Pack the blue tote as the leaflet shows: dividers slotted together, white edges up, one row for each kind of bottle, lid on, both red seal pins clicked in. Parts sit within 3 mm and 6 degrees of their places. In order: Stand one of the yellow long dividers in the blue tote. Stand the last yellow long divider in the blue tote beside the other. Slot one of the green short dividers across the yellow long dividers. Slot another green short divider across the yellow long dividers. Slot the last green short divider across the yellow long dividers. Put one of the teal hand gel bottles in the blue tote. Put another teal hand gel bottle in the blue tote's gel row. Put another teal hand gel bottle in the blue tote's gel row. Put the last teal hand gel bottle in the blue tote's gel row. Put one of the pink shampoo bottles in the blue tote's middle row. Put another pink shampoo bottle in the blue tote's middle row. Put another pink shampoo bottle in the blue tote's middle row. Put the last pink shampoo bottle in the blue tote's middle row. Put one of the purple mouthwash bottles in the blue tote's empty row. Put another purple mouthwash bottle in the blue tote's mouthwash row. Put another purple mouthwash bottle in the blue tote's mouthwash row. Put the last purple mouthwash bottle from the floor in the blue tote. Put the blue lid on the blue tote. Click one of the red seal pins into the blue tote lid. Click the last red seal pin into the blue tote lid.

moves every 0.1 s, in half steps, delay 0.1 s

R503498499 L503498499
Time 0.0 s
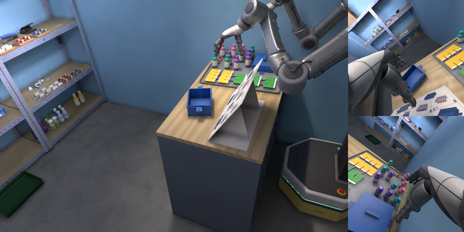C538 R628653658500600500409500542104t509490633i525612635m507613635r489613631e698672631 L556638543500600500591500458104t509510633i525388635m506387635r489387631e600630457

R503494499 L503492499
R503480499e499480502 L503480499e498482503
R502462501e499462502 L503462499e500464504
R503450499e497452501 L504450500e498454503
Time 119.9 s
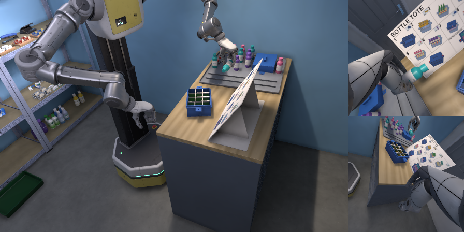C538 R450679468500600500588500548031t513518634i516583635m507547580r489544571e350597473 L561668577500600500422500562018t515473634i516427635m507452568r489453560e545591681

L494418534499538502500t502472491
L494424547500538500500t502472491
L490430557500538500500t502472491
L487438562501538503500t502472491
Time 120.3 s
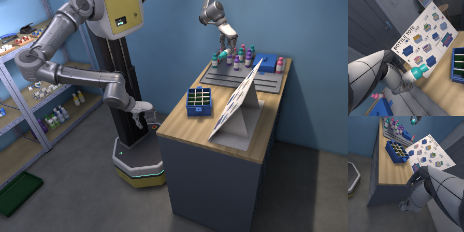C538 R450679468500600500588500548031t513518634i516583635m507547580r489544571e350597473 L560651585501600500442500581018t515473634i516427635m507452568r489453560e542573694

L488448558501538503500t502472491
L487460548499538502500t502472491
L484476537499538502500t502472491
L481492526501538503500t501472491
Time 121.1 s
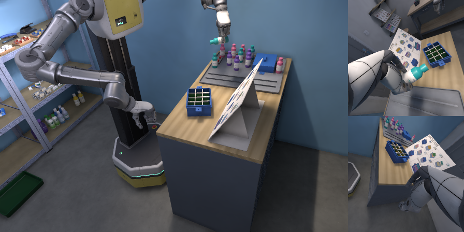C538 R450679468500600500588500548031t513518634i516583635m507547580r489544571e350597473 L553645598501600500496500600018t515473634i516427635m507452568r489453560e537559701

L473566475502538501500t501472491
L471574470502538501500t501472491
L469578466500538500500t501472491
L471576467500538500500t501472491
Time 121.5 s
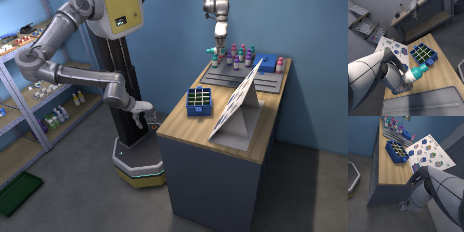C538 R450679468500600500588500548031t513518634i516583635m507547580r489544571e350597473 L547661592500600501524499597018t515473634i516427635m507452568r489453560e544567689

L471572470500536500500t501472491
L473568471500534500500t501472491
L477560475498530499500t501472491
L482550483498524499500t501472491
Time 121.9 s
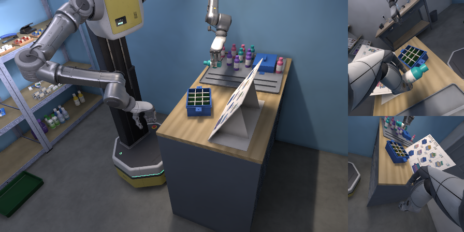C538 R450679468500600500588500548031t513518634i516583635m507547580r489544571e350597473 L541677585500600500549500587018t515473634i516427635m507452568r489453560e548578677

L489538491500518500500t501472491
L495528497500514500500t501472491e505522471
L497526498501512498500t500472491
L497526498501512498500t500472491
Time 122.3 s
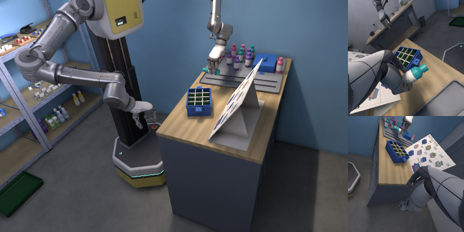C538 R450679468500600500588500548031t513518634i516583635m507547580r489544571e350597473 L540685583500600500560500580018t515473634i516427635m507452568r489453560e549584671

L497526501500512500500t500472491
L498526503500512500500t500472491
L499526502500512500500t500472491
L499528502500512500500t500472491
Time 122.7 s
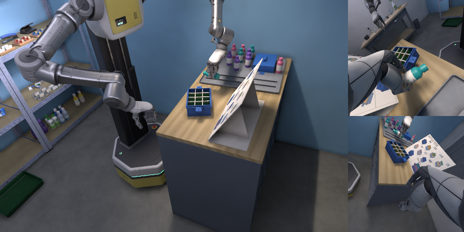C538 R450679468500600500588500548031t513518634i516583635m507547580r489544571e350597473 L539691583500600501567500574018t515473634i516427635m507452568r489453560e549589669

L499526502500512500500t500472491
L499526502500512500500t500472491
L498528503501512498500t500472491
L499526502499512497500t500472491
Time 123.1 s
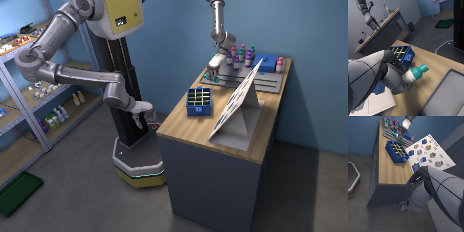C538 R450679468500600500588500548031t513518634i516583635m507547580r489544571e350597473 L539698583500600500574500568018t515473634i516427635m507452568r489453560e548595666

L497526501500512500500t500472491
L499526502500512500500t500472491
L499528502500512500500t500472491
L499526502500512500500t500472491e496522475
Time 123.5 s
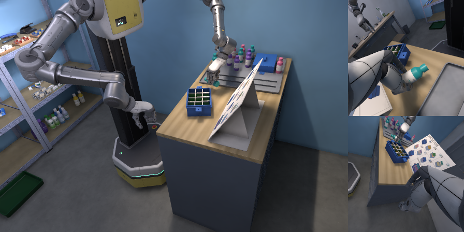C538 R450679468500600500588500548031t513518634i516583635m507547580r489544571e350597473 L540704583500600500580500560018t515473634i516427635m507452568r489453560e547600662

L497526501500512500500t500472491e497520473
L499526502501512498500t499472491
L498526503501512498500t499472491
L499522502500510500500t499480494i503520494
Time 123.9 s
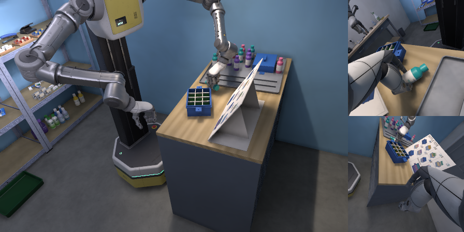C538 R450679468500600500588500548031t513518634i516583635m507547580r489544571e350597473 L539710583500600501585500553018t515473634i516427635m507452568r489453560e546605658

L497514501t500494499i501506499
L499502502500502500500t500501500i500499500
hold
Li500499500
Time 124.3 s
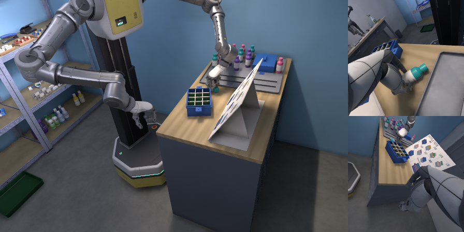C538 R450679468500600500588500548031t513518634i516583635m507547580r489544571e350597473 L539713583500600501587500550021t514475634i516425636m507452568r489453560e546607657

Lt500501500
Lt499503500i500497500
Lt499507500i500493500m500501504r500502503
Lt499505500m500501506r500503507
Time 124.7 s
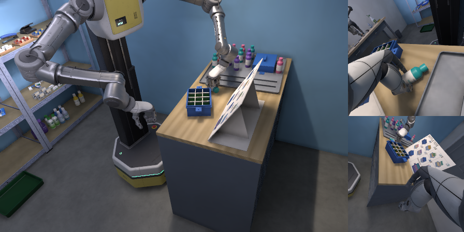C538 R450679468500600500588500548031t513518634i516583635m507547580r489544571e350597473 L539713583500600501587500550024t514477634i516423636m507452568r489453560e546606657

Li501497500m499500508r500503507
Lm499500507r500501506
Lt500499500m500500506r500500504
L499494502r500500503
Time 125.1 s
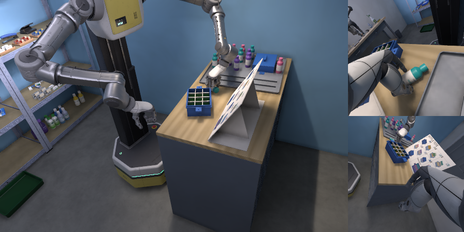C538 R450679468500600500588500548031t513518634i516583635m507547580r489544571e350597473 L539713583500600501587500550030t513481634i516418636m507453577r489457569e546606657

L499476502m500500502
L499458502r500500501
L499454502
L496460502
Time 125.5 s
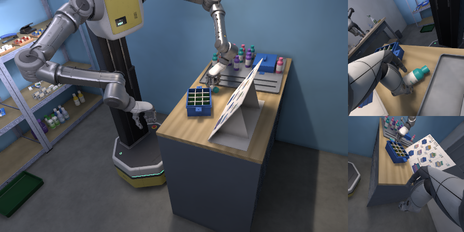C538 R450679468500600500588500548031t513518634i516583635m507547580r489544571e350597473 L539707583500600501587500550029t514480634i516418636m507453580r489457571e547602659

L499476502
hold
hold
hold
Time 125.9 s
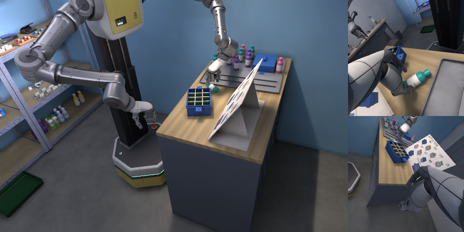C538 R450679468500600500588500548031t513518634i516583635m507547580r489544571e350597473 L539703583500600501587500550029t514480634i517418636m507453580r489457571e548600660

hold
hold
L497498501
hold
L497498501
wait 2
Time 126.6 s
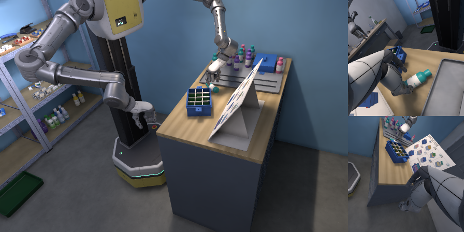C538 R450679468500600500588500548031t513518634i516583635m507547580r489544571e350597473 L539703583500600501587500550029t514480634i517418636m507453580r489457571e548600660

L499496502498500499500e502492497
L498480503491500495500
L497462510484500491500t500498500i499502500
L496458523476500486500t501495500i500505500
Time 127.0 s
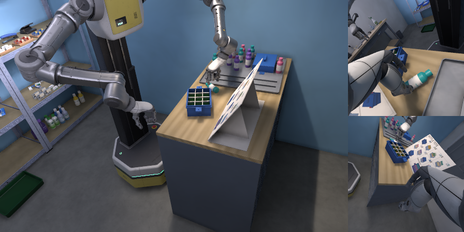C538 R450679468500600500588500548031t513518634i516583635m507547580r489544571e350597473 L539699583503600495587500550028t514480634i516418636m507453580r489457571e548596664

L494466534469500482500i500505500
L488498549467498481500t501495500i500506500
L480528560467498481500t500500499i500502500
L467544553469500482500t501493498i501508498m500500499r500500499e473518563
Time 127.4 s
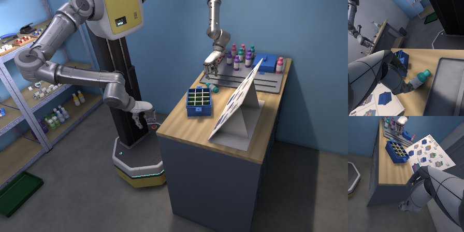C538 R450679468500600500588500548031t513518634i516583635m507547580r489544571e350597473 L537698591517595473586499551020t514474634i516424636m507453580r489457571e544593682

L462544538474500485500t500499500i500502500m500500501r500500501
L470538524479500488500t500499500i500504499m500500501r500500501
L480530514484500491500t500490498i501512497m500500498r500500498
L490518506t500501500i499500500m500500501r500500499
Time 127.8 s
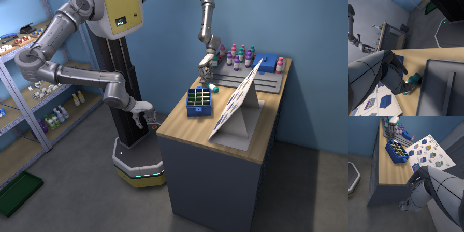C538 R450679468500600500588500548031t513518634i516583635m507547580r489544571e350597473 L532706596525587458586500551013t515471633i517430634m507453580r489457571e540598690

L496506502t500498500i500501500m500500501
Lt499505502i499492502r500500501
Lr500500501
L497500501
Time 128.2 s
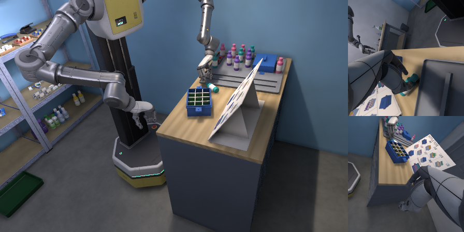C538 R450679468500600500588500548031t513518634i516583635m507547580r489544571e350597473 L532707597525587457586500551015t515471634i517428635m507453581r489457571e540599690

L497512501t500501500
L497524501
L498528499497498501500
L498526499t501497500i500501500
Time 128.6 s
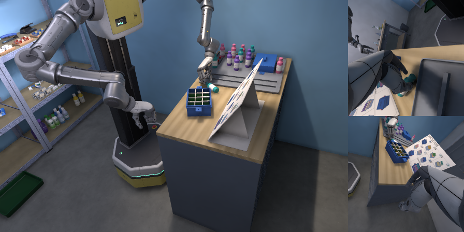C538 R450679468500600500588500548031t513518634i516583635m507547580r489544571e350597473 L532711596525587457586500551017t515472634i517427635m507453581r489457571e539603690

L497516501500500500500t501495500i500504500
Lt501495500
Lt501496500i500504500
Lt501497500i500505500
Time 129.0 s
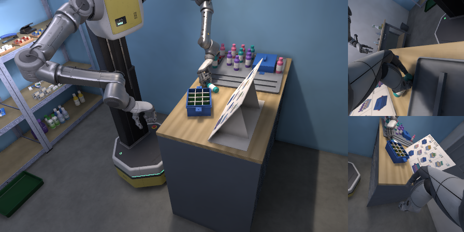C538 R450679468500600500588500548031t513518634i516583635m507547580r489544571e350597473 L532713596525587457586500551010t516467634i517430636m507453581r489457571e538605689

L499500502t500501500i500505500
Lt501494498i501507498m500500499r500500499
Lt501485495i502514495m500500496r500500497
L499496502t502477492i503521491
L497478501t502476491i503522491m500500496r500500497
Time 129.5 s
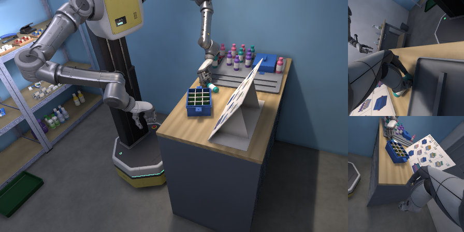C538 R450679468500600500588500548031t513518634i516583635m507547580r489544571e350597473 L532714596525587457586500551008t516466634i517432635m507453578r489457569e538605689

L497458501t502475491i504523491m500500497r500500497e513466498
L499448502501498503500t502475491m500500497r500500497e513456501
L498442499503496506500t502475491m500500497r500500497e510456506
L498434499505490515500t502475491m500500497r500499497e508458507
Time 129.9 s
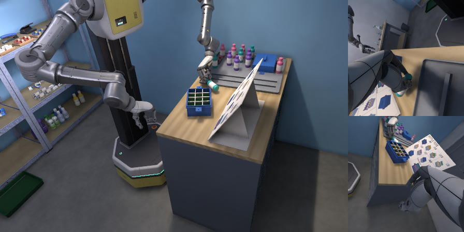C538 R450679468500600500588500548031t513518634i516583635m507547580r489544571e350597473 L532705597525587458585501552007t516466634i517433635m507453574r489456566e540596690

L499428497510486522500t502475491m500500497r500499497
L500426496512484528500t502475491m500500497r500499497
L502426497513482530500t502475491m500500497r500499498
L502426497514482531500t502476491m500499497r500499498
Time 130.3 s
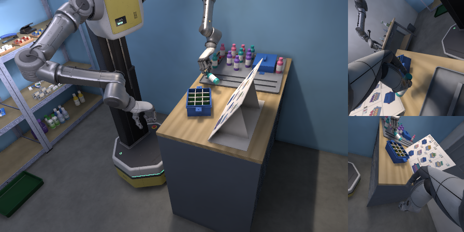C538 R450679468500600500588500548031t513518634i516583635m507547580r489544571e350597473 L532690596514593467578510561007t516465634i517433635m507453571r489455562e541586692

L502430492514482531500t502476491r500499499
L503438483514480531500t502476491r500499499
L502448473513480530500t502476491
L500462461513482530500t502476491e517498462
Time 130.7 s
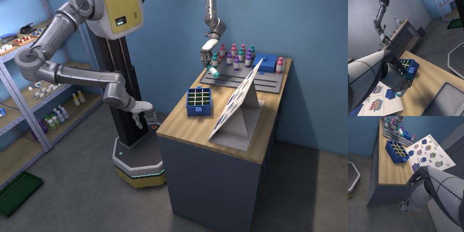C538 R450679468500600500588500548031t513518634i516583635m507547580r489544571e350597473 L532677594496597478565519573007t516465634i517433635m507452568r489454560e543581691

L498474448514482531500t502476491
L496484435514482531500t502476491
L493492432513482530500t502476491
L494494430513480530500t502476491
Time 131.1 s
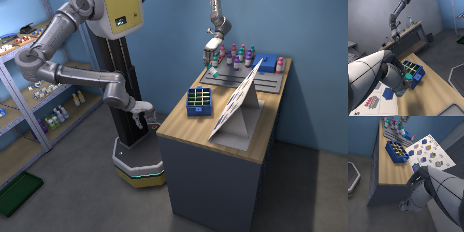C538 R450679468500600500588500548031t513518634i516583635m507547580r489544571e350597473 L530672582475596487549524584007t516465634i517433635m507452568r489454560e547584680

L494496430513480530500t502476491
L495496428512482528500t502476491e513526429
L497496429512480528500t502476491e510524430
L497496429514480529500t502476491e507526432
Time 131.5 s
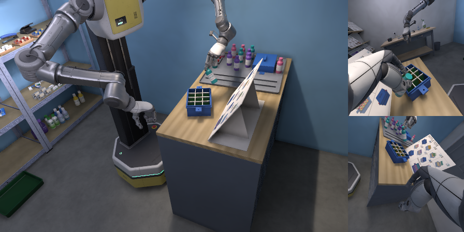C538 R450679468500600500588500548031t513518634i516583635m507547580r489544571e350597473 L529671567456589491531525592007t516465634i517433635m507452568r489454560e549590666

L495498433514482529500t502476491e503530430
L493496432513480530500t502476491e500528431
L493496432513480530500t501476491e495536437
L494498430514480529500t501476491e489546443
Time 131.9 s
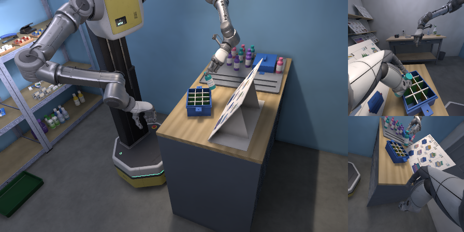C538 R450679468500600500588500548031t513518634i516583635m507547580r489544571e350597473 L527670551437578493512519597007t516465634i517433635m507452568r489454560e549596652

L496498431512480528500t501476491e485550445
L494498434512480528500t501476491e483548444
L495500437512480528500t501476491e483538444
L494504446511482525500t501476491e482538451
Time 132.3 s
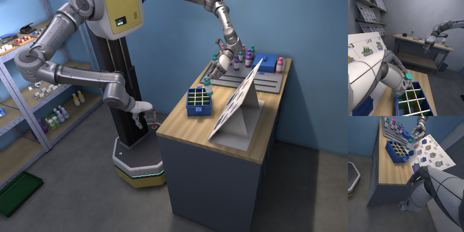C538 R450679468500600500588500548031t513518634i516583635m507547580r489544571e350597473 L526670536423563490496510599007t516465634i517433635m507452568r489454560e546605641

L496506459509486521500t501476491e480538463
L497512477507488516500t501476491e483532474
L499514490505490512500t501476491
Lt501476491
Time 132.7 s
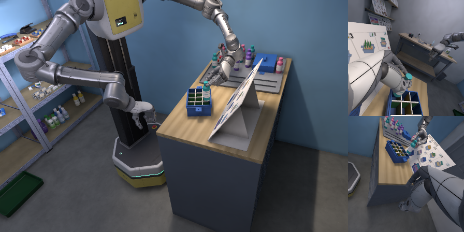C538 R450679468500600500588500548031t513518634i516583635m507547580r489544571e350597473 L525672527415552487485501599007t516465634i517433635m507452568r489454560e543611636

L499502502t501476491
Lt501476491
L499498502t501476491
Lt501476491
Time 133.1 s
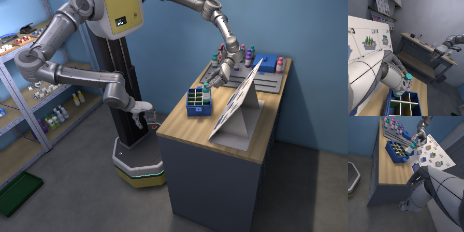C538 R450679468500600500588500548031t513518634i516583635m507547580r489544571e350597473 L525673527415550486484501599007t516465634i517433635m507452568r489454560e543612635

Lt501476491
Lt501476491
L500496504502500501500t501476491
Lt501476491
Lt501476491
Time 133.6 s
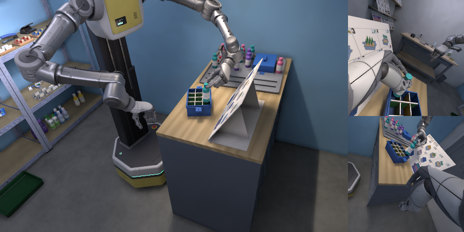C538 R450679468500600500588500548031t513518634i516583635m507547580r489544571e350597473 L525672527415550486483500599007t516465634i517433635m507452568r489454560e543611635

Lt501476491
Lt501476491
L499502502t501476491
L498510503499500497500t501476491
L497516505t501476491
L498520503t501476491
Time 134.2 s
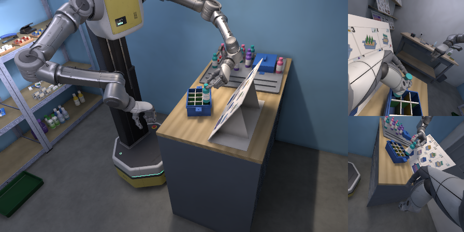C538 R450679468500600500588500548031t513518634i516583635m507547580r489544571e350597473 L525675527415551486484500599007t516465634i517433635m507452568r489454560e542613635

L498522503t501476491
L498524503t501476491
L498530503t501476491
L499540502t501476491
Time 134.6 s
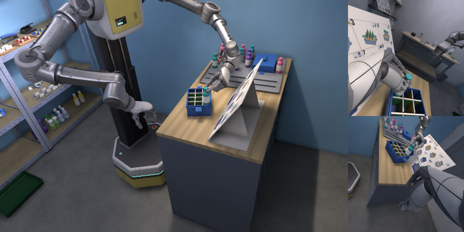C538 R450679468500600500588500548031t513518634i516583635m507547580r489544571e350597473 L525681527415551486484500599007t516465634i517433635m507452568r489454560e540617633

L501546503t501476491
L500548504t500476491
L498542503t500476491e478522469
L498532503t500476491
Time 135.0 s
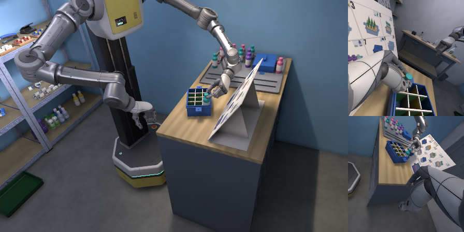C538 R450679468500600500588500548031t513518634i516583635m507547580r489544571e350597473 L525691527415551486484500599007t516465634i517433635m507452568r489454560e535623629

L501520503t500476491
L498508503t500476491
L498500503t500487496i502512496
Lt500499500i500501500
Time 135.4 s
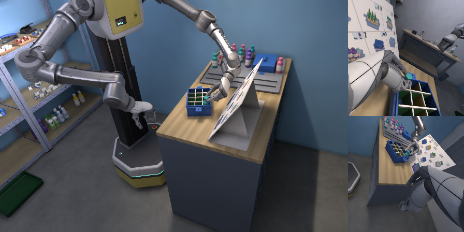C538 R450679468500600500588500548031t513518634i516583635m507547580r489544571e350597473 L525694527415551486484500599008t516465634i517433635m507452568r489454560e534624627

Lt500501500i500499500
hold
Lt500501500i500500499
Li500499500
Lt499503500i500497500
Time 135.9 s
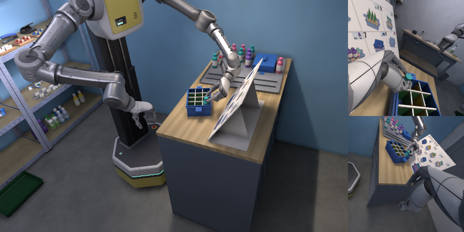C538 R450679468500600500588500548031t513518634i516583635m507547580r489544571e350597473 L525694527415551486484500599011t516468634i516430635m507452568r489454560e534624627

Li500497500
L500482504499500497500t499503500m500500501r500500501
L501456505501502491500t500502500i500499500m500501506r500502505
L506446526500504484500m500502508r500503507
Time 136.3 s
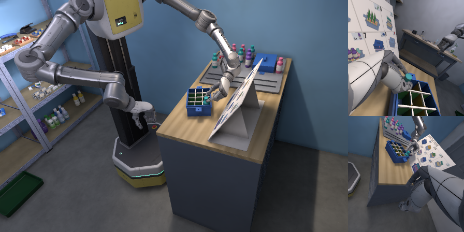C538 R450679468500600500588500548031t513518634i516583635m507547580r489544571e350597473 L525692527416552486484500599015t515471634i516427635m507452569r489454561e536621630

L513452565500506479500t500501500m500501508r500503507e546442573
L521466595501506475500t500501500i500499500m500500505r500501506e543442587
L526482607500506477500e529448590
L526494612501506478500m499500502
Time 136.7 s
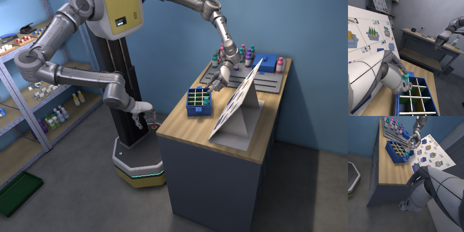C538 R450679468500600500588500548031t513518634i516583635m507547580r489544571e350597473 L529684542426566489488502599016t515472634i516426635m507453578r489457569e545609649

L524498611501506478500m499500502r500500501
L525498609501506478500
L525496609501506478500e501460579
L521496611502506480500e497456577
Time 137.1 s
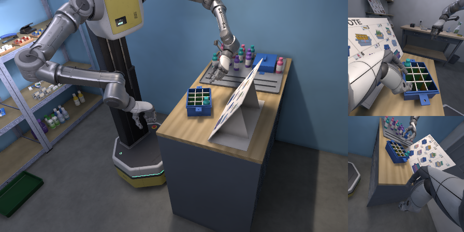C538 R450679468500600500588500548031t513518634i516583635m507547580r489544571e350597473 L535684565438578492491503600017t515472634i517426635m506453579r489457571e547599669

L520496610500506479500e492458574
L520498610501506478500
L520498610501506478500
L518498609503506479500
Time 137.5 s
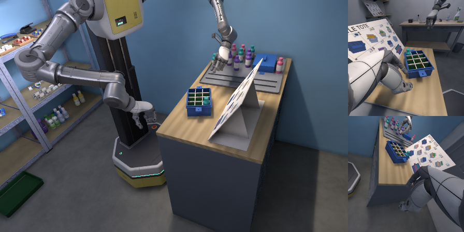C538 R450679468500600500588500548031t513518634i516583635m507547580r489544571e350597473 L540684589452587495496504600017t515472634i517426635m506453579r489457571e544589687

L518498609501506478500
L515498610501506478500e473454563
L513498609501506478500e472454558
L513498609501506478500e468456556
